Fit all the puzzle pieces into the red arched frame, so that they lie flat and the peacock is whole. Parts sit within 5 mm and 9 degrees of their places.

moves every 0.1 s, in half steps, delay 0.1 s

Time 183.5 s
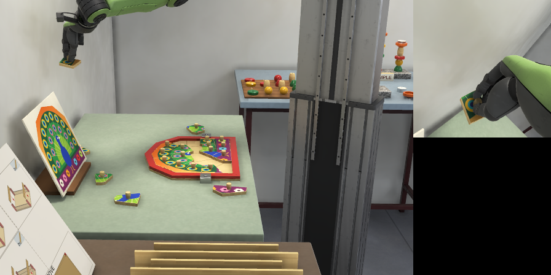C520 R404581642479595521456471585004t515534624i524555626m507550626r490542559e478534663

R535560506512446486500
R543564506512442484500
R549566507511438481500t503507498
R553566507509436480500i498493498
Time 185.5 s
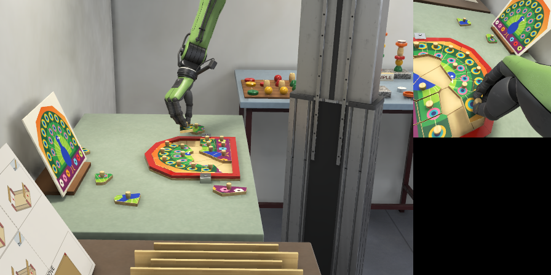C520 R486636663519597487430503428003t515535625i524555626m507550626r490543558e517524708

R510528503498504503500r500499501
R502524501500504504500
R500518500
R501510498
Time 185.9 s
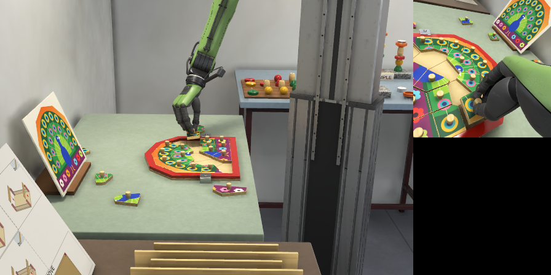C520 R490642664515597483429499430003t515534624i525555626m507550626r490542559e524531706

R500504500502500501500
hold
hold
hold
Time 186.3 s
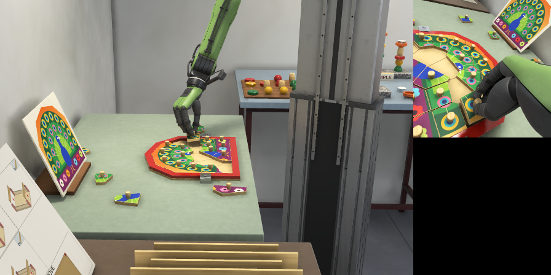C520 R490644664514598484429499430003t515534624i525555626m507550626r490542559e525532705

hold
hold
hold
R499500502
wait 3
R498504499502500501500
R498506499503502502500
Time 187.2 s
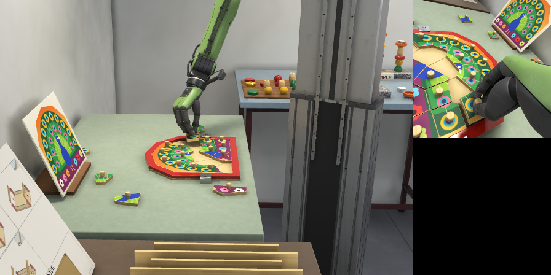C520 R490644665514598484428499430003t515534624i525555626m507550626r490542559e524532705

R500508500
R502508501502500501500
R503510502501500503500
R503510502
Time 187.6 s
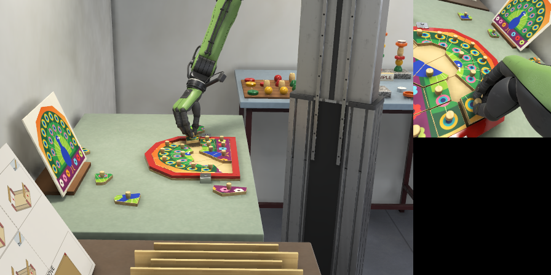C520 R489645665513598485428499431003t515534624i525555626m507550626r490542559e525533704

R503508502
R503506499
R503506499501500503500
R502506501
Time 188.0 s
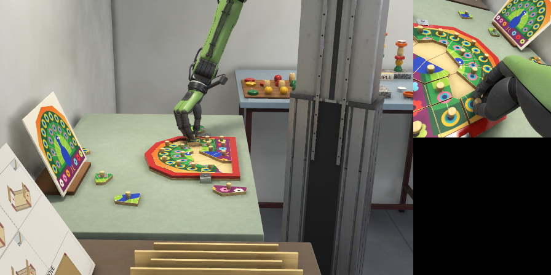C520 R490647665512598485428498431003t515534624i525555626m507550626r490542559e526535703

hold
R500500500500500500500
hold
hold
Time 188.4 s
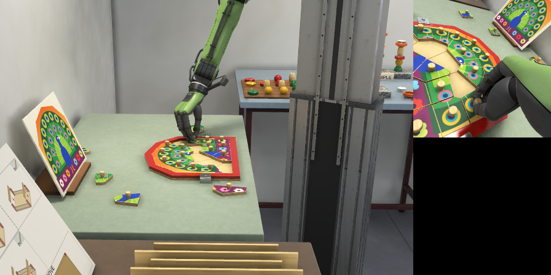C520 R490648665511598486428498431003t515534624i525555626m507550626r490542559e527536703

Rt501503499i499497499
Rt500501500i500500501
Rt500499500i500502500m500502500
Rt500497500i500503499m500503500
R500490500t500496500i500504499m500505500
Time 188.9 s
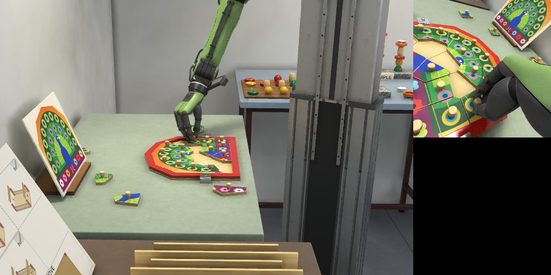C520 R490648665511598486428498431005t515533625i525557627m507551626r490542559e527536703

R498480499499498497500t500492500i500510499m500512500r500499502
R498470496500496496500t500487500i499517499m500519500r500499504
R493466489500496496500t500491500i499512499r500499505
R477476471500496500500t500497500r500500504
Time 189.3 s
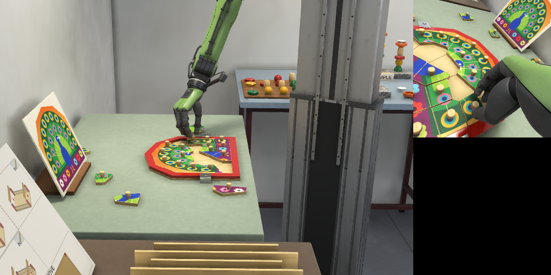C520 R490644665513598486429499429024t515525625i525566626m507563625r490541561e525532705

R459486451500498507500i500501500r500500503
R439494426502500513500t500501500
R426498407503502515500
R418500398502508517500r500500501
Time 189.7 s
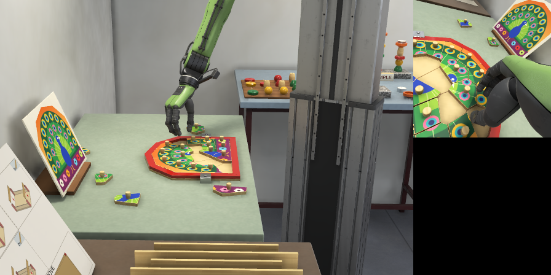C520 R481641655510599487431497428035t515522625i524572626m507572626r490540565e519532704

R415500394503512515500
R414500393504516516500
R414502393506520513500
R412502392506524510500
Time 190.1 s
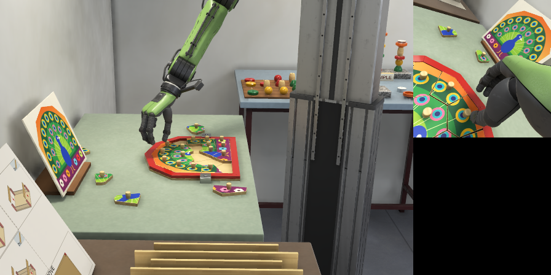C520 R463640633497599489426491434035t515522625i524572626m507572626r490540566e515542693

R412500392506526506500
R411500394508530502500
R412498399508530498500
R425498413507528495500
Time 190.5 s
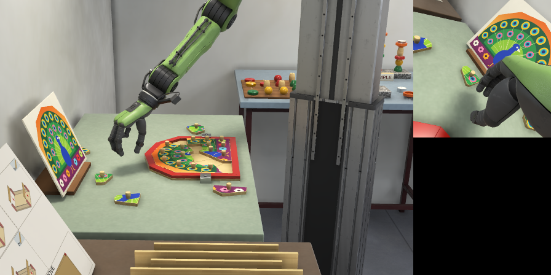C520 R445641610492600495414490449035t515522625i524572626m507572626r490540566e510554671

R439496433507522492500
R461496459506514494500
R480496482502508497500
R493498496
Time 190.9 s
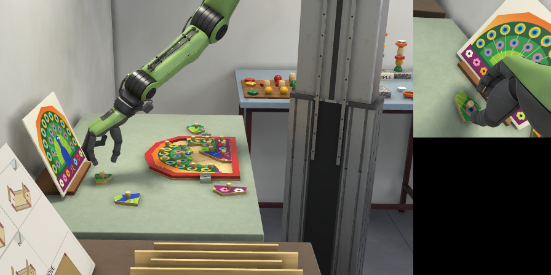C520 R432641595496600501407497464035t515522625i524572626m507572626r490540566e503557649

hold
hold
hold
R498512499t500505500i500495500m500495500
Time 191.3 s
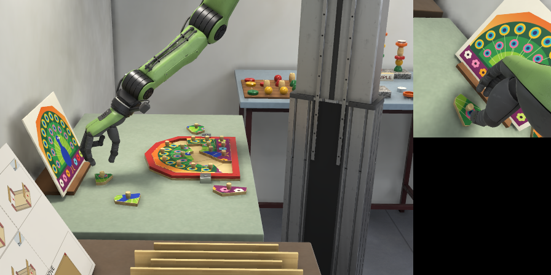C520 R431641595497600501406497465035t515522625i524572626m507572626r490540566e502557648

R498526499t500506500i500494500m500494500
R501532498499500497500i500494500m500494500
R500528500t500505500i500494500m500494500
R500522500t500505500i500494500m500494500
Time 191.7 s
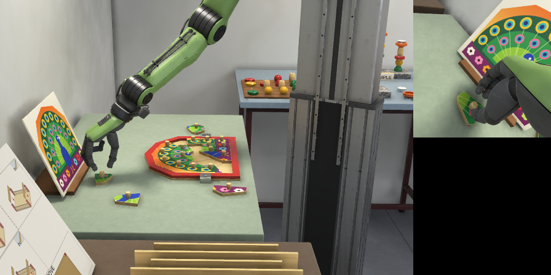C520 R431645594498600501406498465025t515527625i524567626m507567626r490540566e502557644

R500516500500498500500i500494500m500494500
R500510500t500505500i500494500m500494500
R500504500500500500500t500505500i500494500m500494500
R500502500t500505500i500494500m500494500
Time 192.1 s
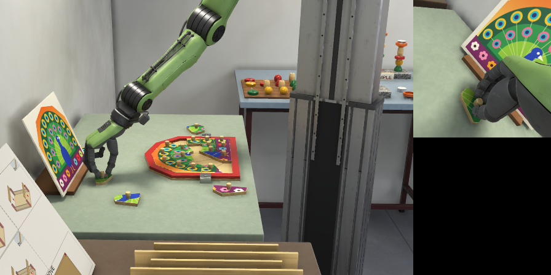C520 R431649594498600501407499464012t515532625i524559626m507559626r490540566e501557640

Rt500505500i500493500m500494500
Rt500503499i499498499m499498499
Rt501508497i499497498m499497497r500500498
Rt501509497r500500497
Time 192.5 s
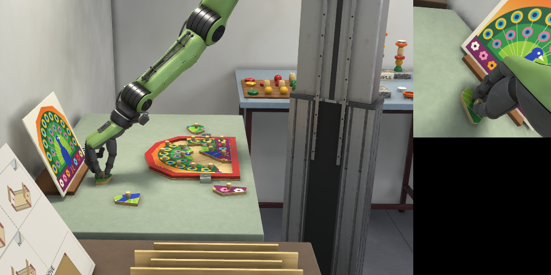C520 R431649594498600501407499464005t515534625i525554627m507555627r490540566e501557639

R500498500t501510497i499495498m500495498
R498488499t500508498r500500497
R499478502499500502500i498494498r500500497
R500464500501500503500
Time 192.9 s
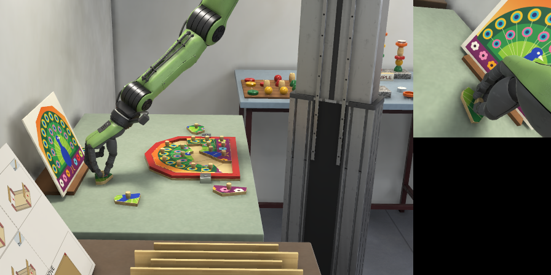C520 R431648594498600501407499465004t515536624i524555626m506555626r490540563e501557640

R503456502501500503500r500500497
R510454503501498503500
R526462508501494503500
R550476517500486504500r500501498
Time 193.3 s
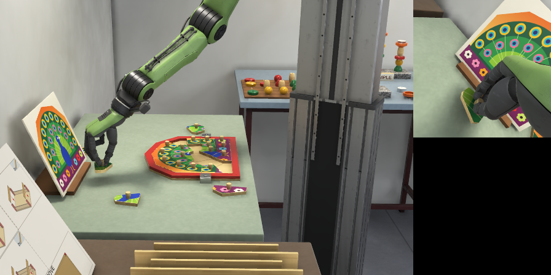C520 R431640595496600501407497464004t515535625i524555626m506555626r490541559e503557649

R575490529498478503500
R595498538499472502500
R605502542498472499500
R596504537497476498500
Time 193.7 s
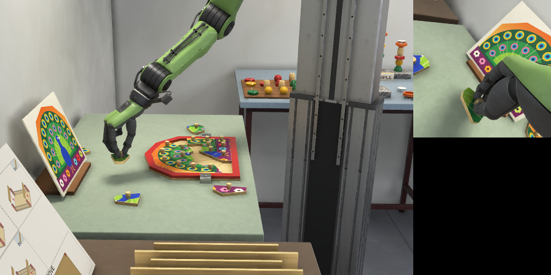C520 R446636601494600500413495451004t515535625i524555626m506555626r490542557e510556666

R578506529498482496500
R553506516499490497500
R530504508501494498500
hold
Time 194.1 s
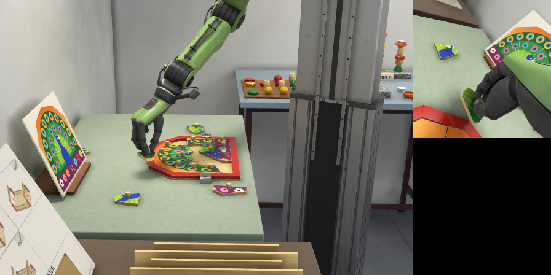C520 R462637607495600498421495439004t515535625i524555626m506555626r490542557e518554677

R505502503
hold
hold
hold
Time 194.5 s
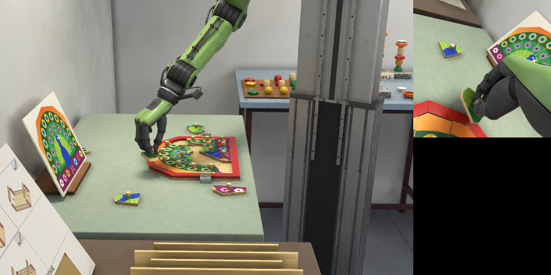C520 R464637608496600498421495438004t515535625i524555626m506555626r490542557e519554678

hold
B500500496
B500500483
B500500465
B500500449
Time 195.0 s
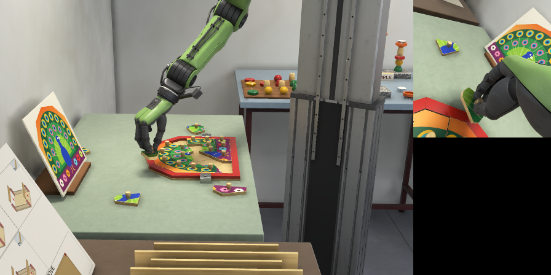C520 R463637611496600499419496441004t515535625i524555626m506555626r490542557e520554679

R500500504 B500500439
B500500435
B500500439
B500500448
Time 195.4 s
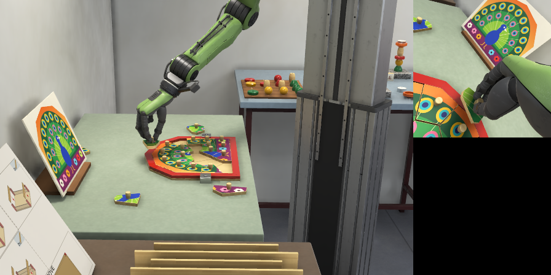C520 R461637635495600499410495456004t515535625i524555626m506555626r490542557e529554690

B500500462
R499500498 B500500479
R499500496
hold
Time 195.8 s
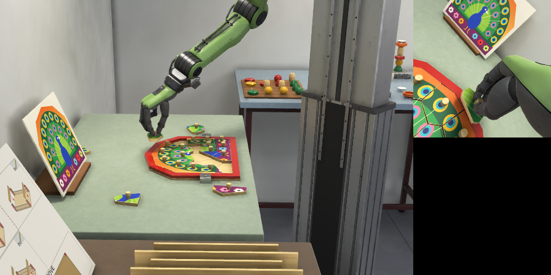C520 R462637647495600500406495465004t515535625i524555626m506555626r490542557e536554697

hold
hold
hold
R502500500
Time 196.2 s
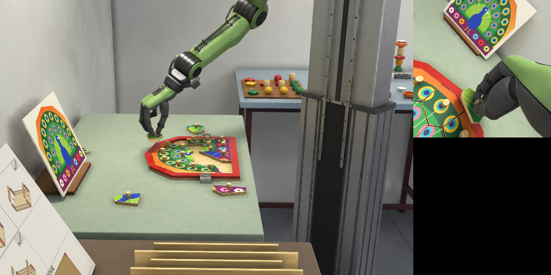C520 R462637646495600500406495465004t515535625i524555626m506555626r490542557e536554697

R508498502500498500500
R522496503502494500500
R549496509502488498500
R579498515503482497500
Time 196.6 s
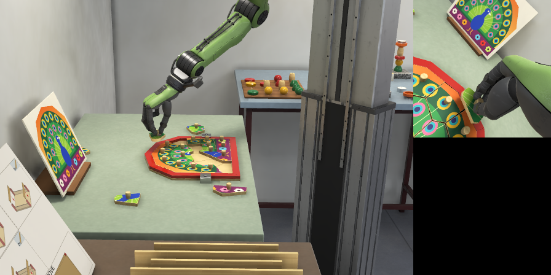C520 R465637646495600500408496462004t515535625i524555626m506555626r490542557e537553698

R603498518503478497500
R611500518503478495500
R595508514503482495500
R569514511501488496500
